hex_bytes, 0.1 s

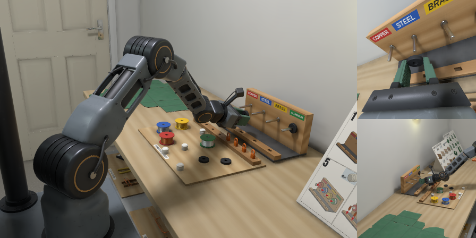R 238 430 1116, 82 32 48, 41 26 -87, 32. Base. Camera 1314, 1 37 93, 100 -2 0

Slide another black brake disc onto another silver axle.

80C802823800800800FFF800800800
